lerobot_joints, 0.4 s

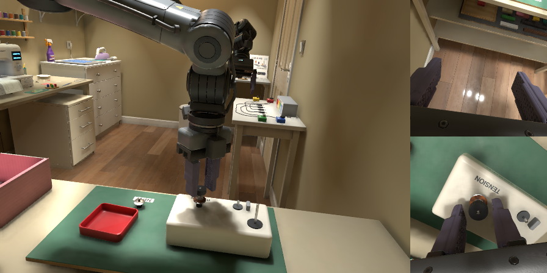R joints 20 64 -33 80 -76 -22 136, 396 -520 912, 0 0 -100, 73 68 0, 36. L joints 42 32 -53 98 -66 -9 -135, 455 4 1035, 1 -69 -72, -100 -5 3, 94. Torso joints 651. Base. Camera 441 -1014 1190, -9 94 -33, 99 12 7
{"right_j1.pos": 20.5, "right_j2.pos": 64.0, "right_j3.pos": -32.9, "right_j4.pos": 80.2, "right_j5.pos": -75.7, "right_j6.pos": -22.1, "right_j7.pos": 136.5, "right_grip.pos": 38, "left_j1.pos": 41.9, "left_j2.pos": 32.0, "left_j3.pos": -52.7, "left_j4.pos": 98.0, "left_j5.pos": -66.4, "left_j6.pos": -8.7, "left_j7.pos": -134.8, "left_grip.pos": 100, "t1.pos": 651.3, "forward.pos": 0.0, "left.pos": 0.0, "turn_left.pos": 0.0}

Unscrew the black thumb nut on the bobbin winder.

{"right_j1.pos": 20.7, "right_j2.pos": 64.2, "right_j3.pos": -33.5, "right_j4.pos": 80.2, "right_j5.pos": -75.3, "right_j6.pos": -21.9, "right_j7.pos": 136.5, "right_grip.pos": 16, "left_j1.pos": 42.0, "left_j2.pos": 32.0, "left_j3.pos": -52.7, "left_j4.pos": 98.1, "left_j5.pos": -66.5, "left_j6.pos": -8.7, "left_j7.pos": -134.7, "left_grip.pos": 100, "t1.pos": 650.7, "forward.pos": -0.1, "left.pos": -0.2, "turn_left.pos": 0.0}
